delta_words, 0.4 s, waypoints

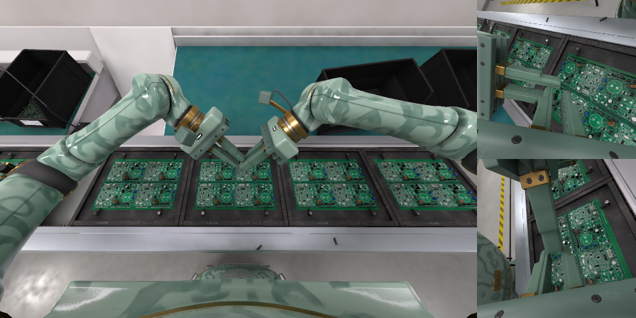R 18 336 205, -71 67 -24, 1 34 94, 15. L -5 327 210, 71 66 -26, -71 67 -24, 12. Base. Head 0 57. Camera 496, 0 84 54, 100 0 0

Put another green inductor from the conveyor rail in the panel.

R right 0 cw 1 open 15 L tipnear 1 close 12 B500500500
